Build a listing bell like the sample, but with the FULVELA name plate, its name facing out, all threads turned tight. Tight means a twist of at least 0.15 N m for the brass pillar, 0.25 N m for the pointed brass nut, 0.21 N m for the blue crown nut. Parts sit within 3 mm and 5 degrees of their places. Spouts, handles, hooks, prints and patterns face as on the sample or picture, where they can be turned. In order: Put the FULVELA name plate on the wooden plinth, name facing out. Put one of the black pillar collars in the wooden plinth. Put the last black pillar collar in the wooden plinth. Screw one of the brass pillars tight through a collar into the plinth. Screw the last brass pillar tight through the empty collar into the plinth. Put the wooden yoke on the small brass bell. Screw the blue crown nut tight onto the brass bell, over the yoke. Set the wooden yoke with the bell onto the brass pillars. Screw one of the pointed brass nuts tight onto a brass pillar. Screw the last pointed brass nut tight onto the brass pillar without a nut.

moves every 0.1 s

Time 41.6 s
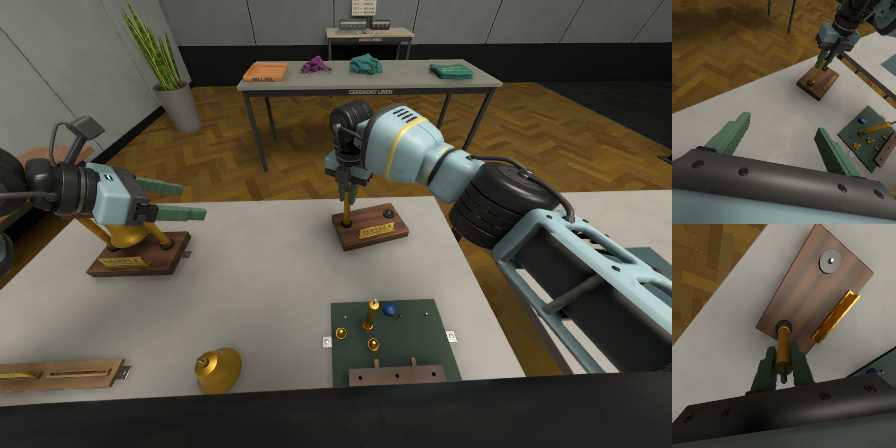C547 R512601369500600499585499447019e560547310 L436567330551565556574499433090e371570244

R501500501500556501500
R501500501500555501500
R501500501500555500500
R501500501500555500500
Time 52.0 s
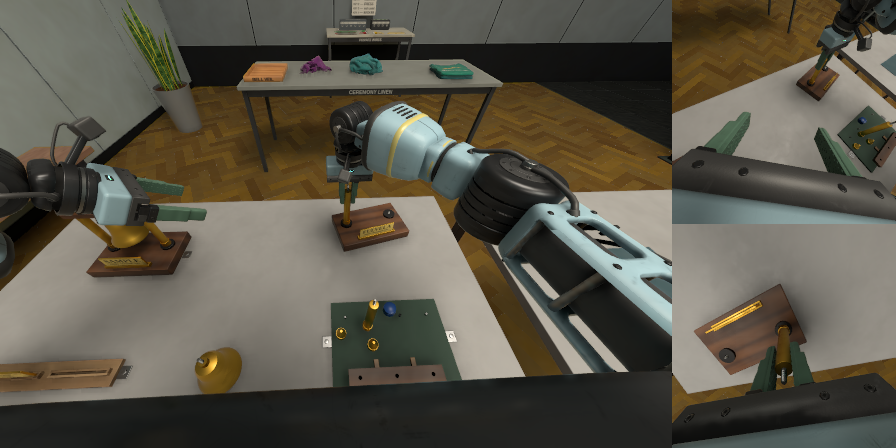C547 R512601369500600500400500502019e561544310 L436567330551565556574499433090e371570244

R501500500499555500500
R501500500499555500500
R500500500499555500500
R500500500499555500500e499505499
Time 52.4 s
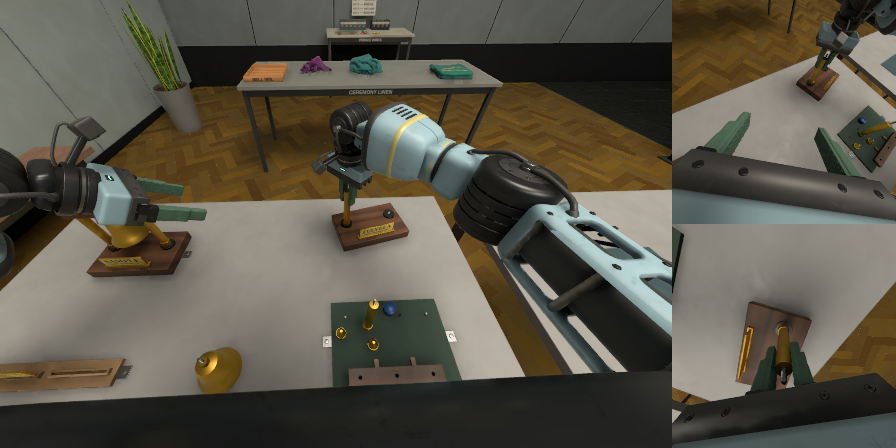C547 R512601369501600500434500575019e561545310 L436567330551565556574499433090e371570244

R500500500499556500500
R500500500499556501500
R500500500499555501500
R500500501499555501500
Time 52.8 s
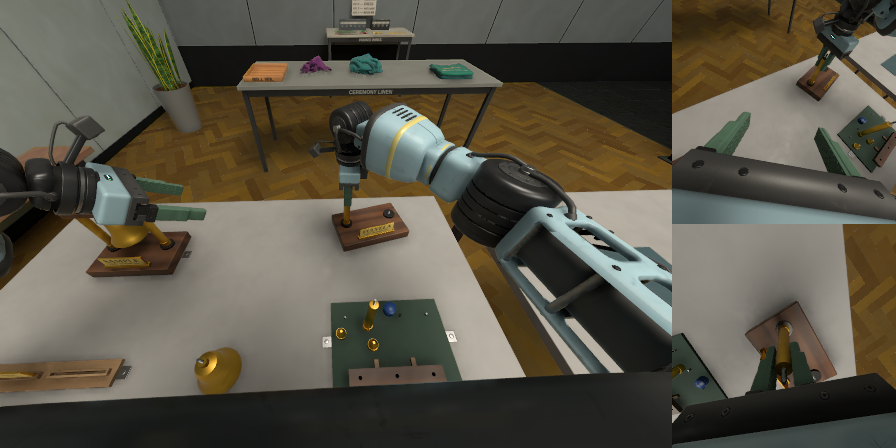C547 R512601369501600500512500599019e561546310 L436567330551565556574499433090e371570244

R500500501500555501500
R500500501500555501500
R500500501500555501500
R500500501500555501500
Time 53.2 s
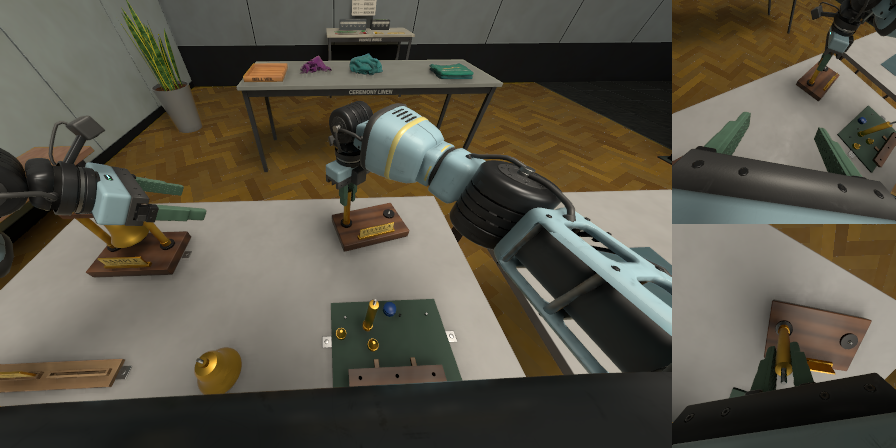C547 R512601369501600499581500559019e560547310 L436567330551565556574499433090e371570244

R500500501500555501500
R500500501500555501500
R500500501500555501500
R501500501500555501500
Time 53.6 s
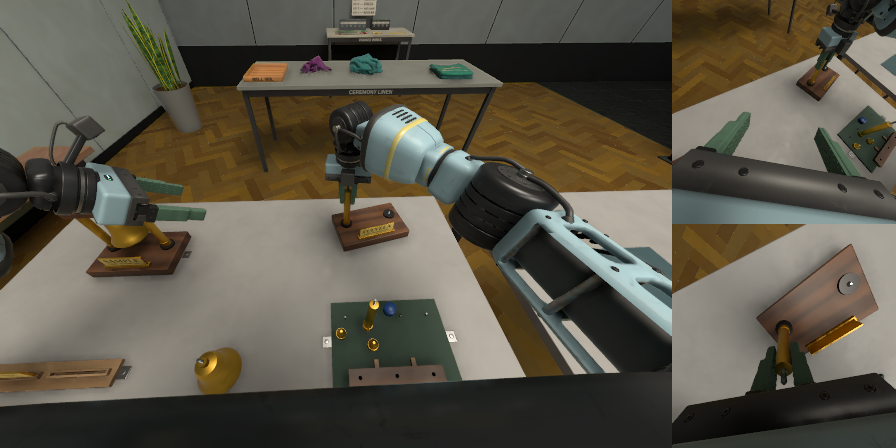C547 R511601369501600499598499480019e560547310 L436567330551565556574499433090e371570244

R501500501500556501500
R501500501500556501500
R501500501500555500500 L501500500
R501500501500555500500
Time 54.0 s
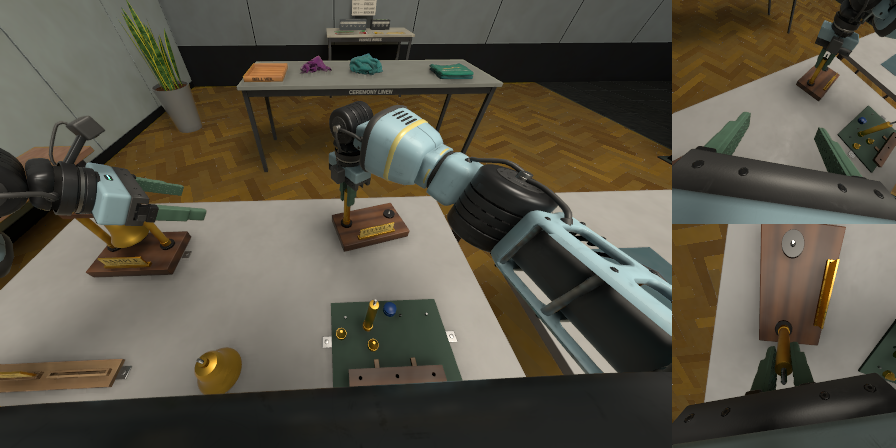C547 R511601369500600499551499414019e560548310 L436567330551565556574499433090e371570244

R501500501500555500500e498506498
R501500501500555500500
R501500501500552500500
R501500501500542500510
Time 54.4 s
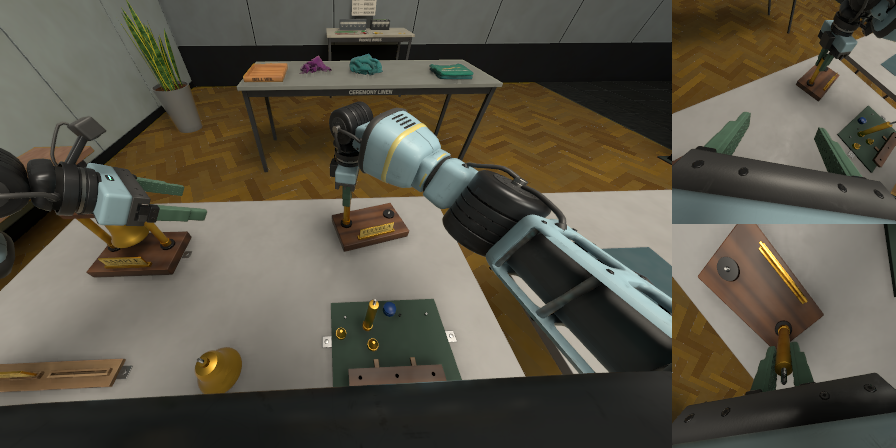C547 R511602369500600500473500404019e559550309 L436567330551565556574499433090e371570244

R501500501500505500509
R501500500500466501500
R500500500500448501500
R500500500500445500500
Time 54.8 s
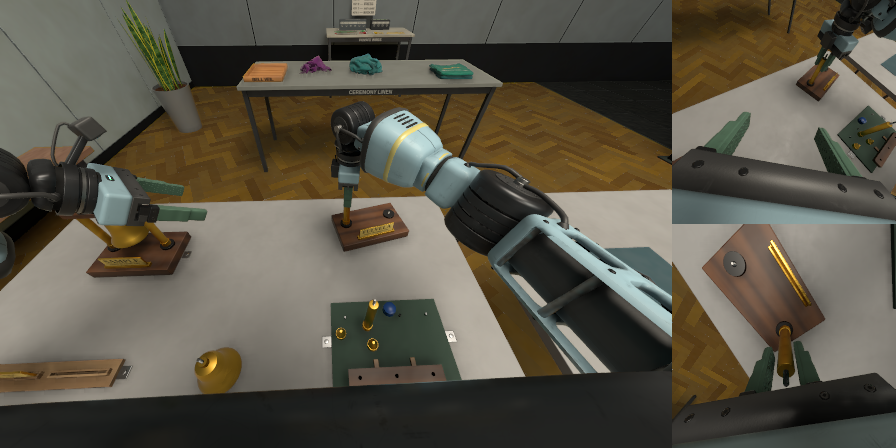C547 R512602370500600499502499400028e560550310 L436567330551565556574499433090e371570244

R499500499500444500500
R499500500501444500500
R500500500501445500500
R500499500501445500500
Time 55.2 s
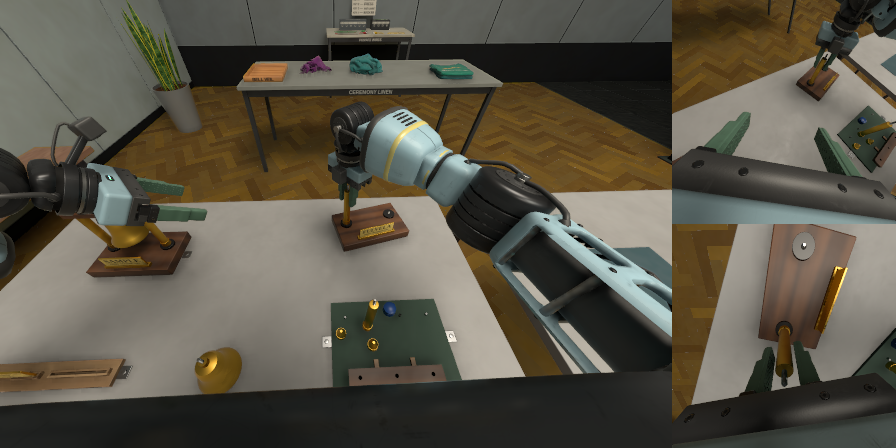C547 R512602369500600500575500434028e560549310 L436567330551565556574499433090e371570244

R500500500500445500500
R500500500500445500500
R500500500500445500500
R500500500500445500500
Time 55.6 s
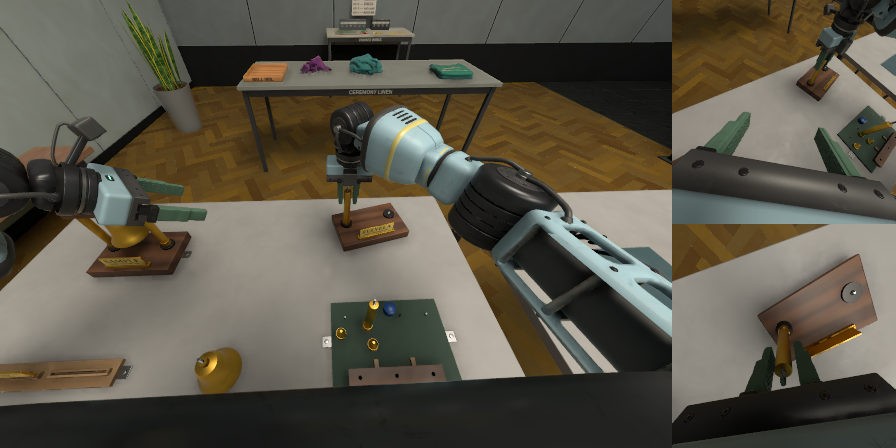C547 R512602369500600499600500501028e560547310 L436567330551565556574499433090e371570244

R500500500500445500500
R500500500500445500500
R499499500500445501500
R500500500501444501500
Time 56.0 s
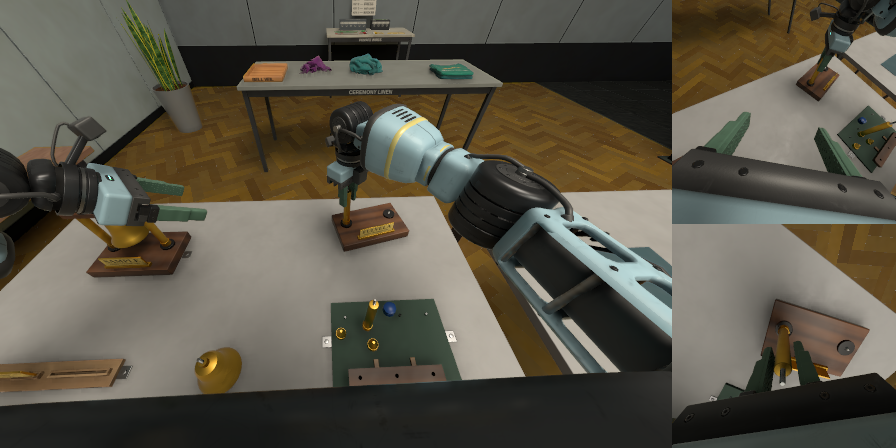C547 R511602369500600499559501581028e560546310 L436567330551565556574499433090e371570244

R501500500501445500500
R500500500500445500500
R499500500500445500500
R500501500500445500500
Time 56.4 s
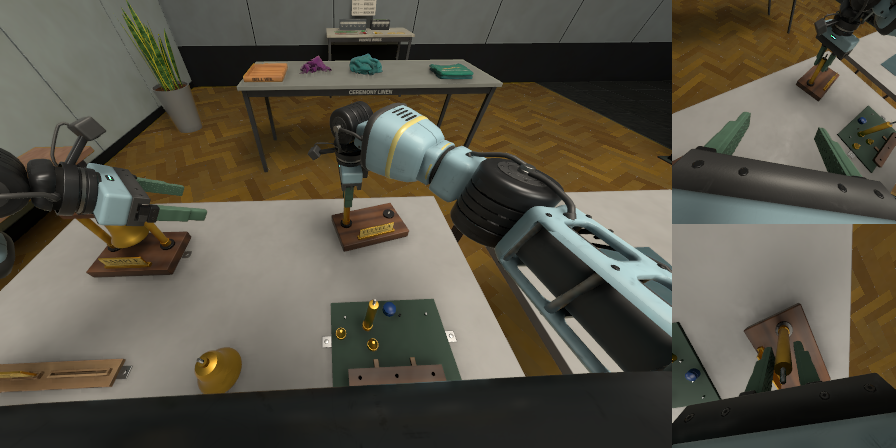C547 R511602369500600500479500598028e560546310 L436567330551565556574499433090e371570244

R501500500500445500500
R500499500500445500500
R500500500500445500500
R500500500500445500500
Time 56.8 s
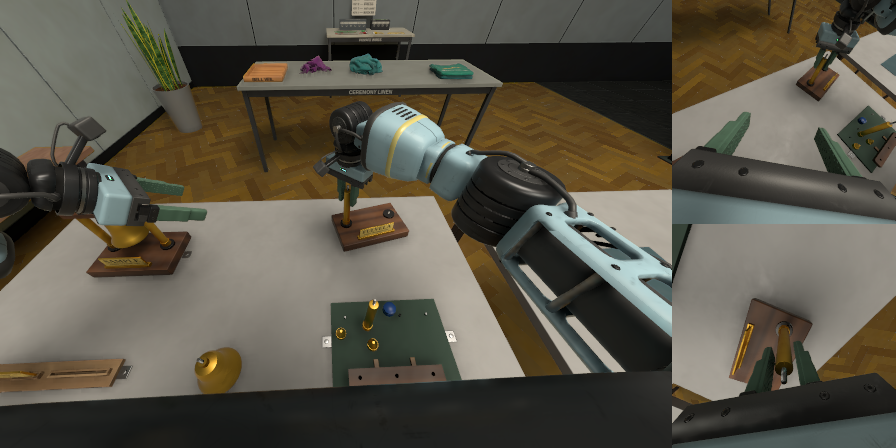C547 R512602369500600499420501560028e560545310 L436567330551565556574499433090e371570244

R500500500501445500500
R500500500501445500500
R500500500500448500500
R500500500500454500500
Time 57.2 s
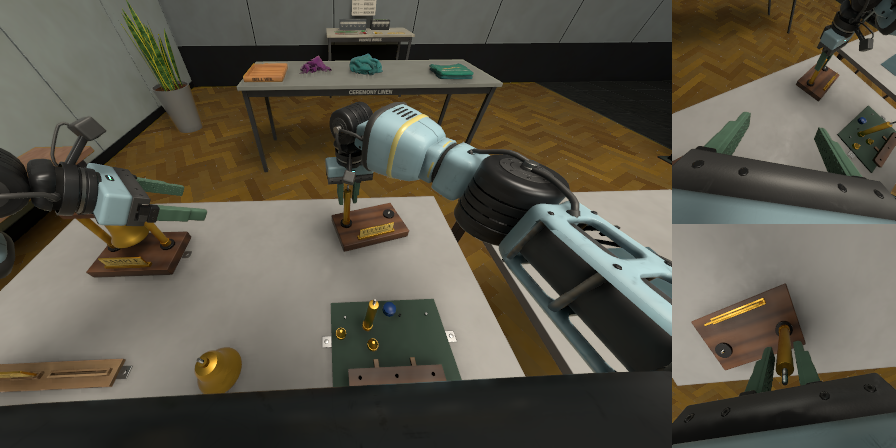C547 R512602369500600500404500473028e561544310 L436567330551565556574499433090e371570244

R500500500500472500500
hold
hold
hold
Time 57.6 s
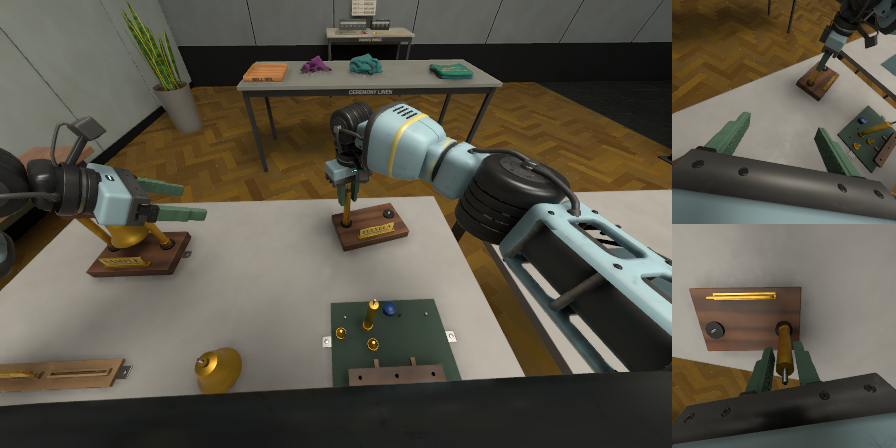C547 R512602369500600500413500450028e561544310 L436567330551565556574499433090e371570244

R500500500500523500487
R500500500499546500500
R500501500499554500500
R501500501499555500500
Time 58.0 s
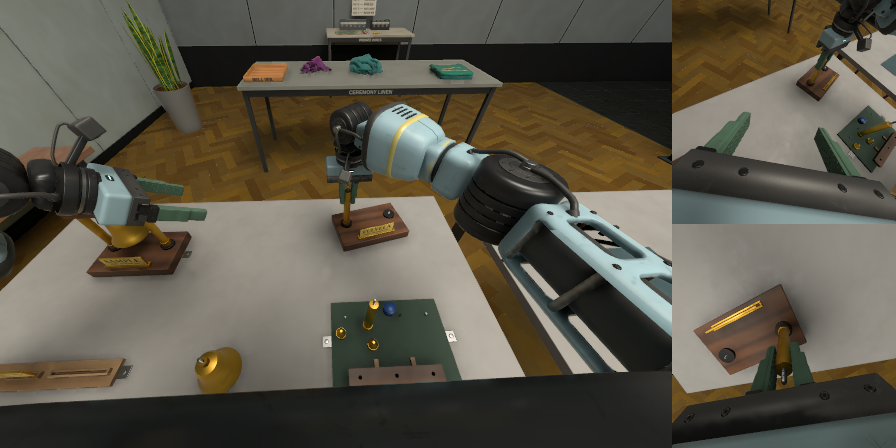C547 R511602369500600500400500501019e561544310 L436567330551565556574499433090e371570244

R501500501499556500500
R501500501499556500500
R501501501499555500500
R501501501499555500500
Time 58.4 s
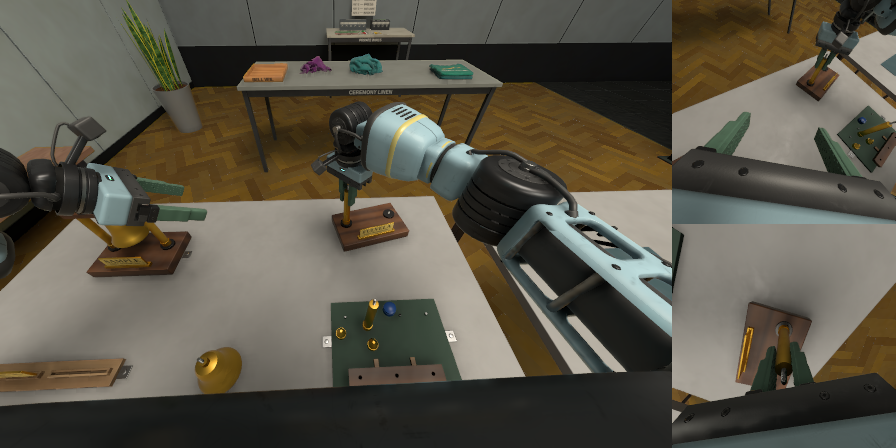C547 R511602369501600500434500575019e561545310 L436567330551565556574499433090e371570244

R501500501499555500500e499505499
R501500501499555501500
R501500501499555501500
R501500501500556501500
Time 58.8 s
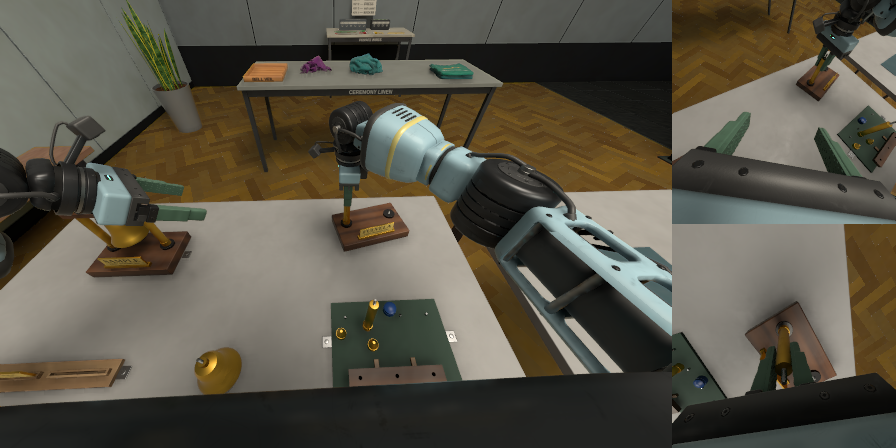C547 R512601369501600500510500599019e560546310 L436567330551565556574499433090e371570244

R501500501500556501500
R501500501500555501500
R501500501500555501500
R501500501500556501500
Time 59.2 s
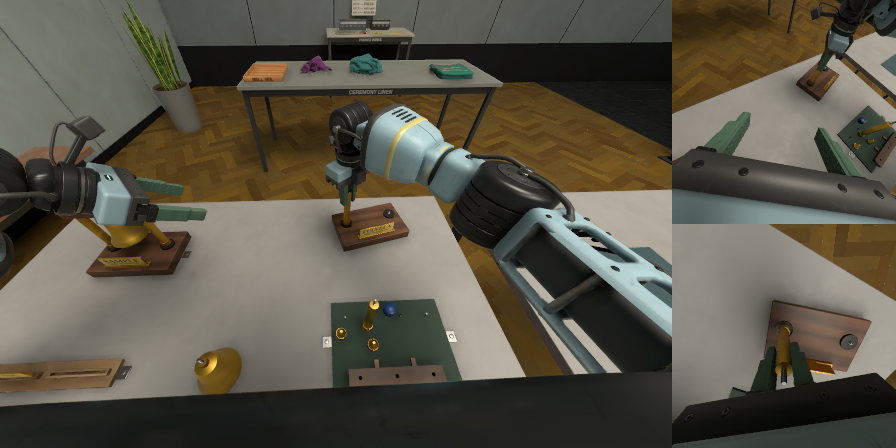C547 R512601369501600500581500559019e560547310 L436567330551565556574499433090e371570244

R501500501500555501500
R501500501500555501500
R501500501500556501500
R501500501500553501500
